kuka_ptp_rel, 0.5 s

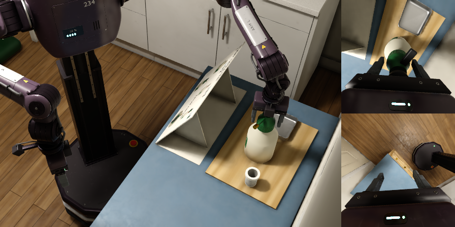R joints 125 36 -131 97 -67 25 60, 518 -218 315, 0 0 -100, -100 6 0, 82. L joints 101 51 -127 60 -68 20 62, 550 482 198, 0 0 -100, 63 78 0, 78. Torso joints 885. Base. Camera 1304 -225 1487, -56 26 -79, 42 91 -1

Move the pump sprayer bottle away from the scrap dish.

L: PTP_REL {A1 0.09, A2 0.45, A3 0.21, A4 0.59, A5 0.29, A6 -0.40, A7 0.20}
L: GRIP(29.0)
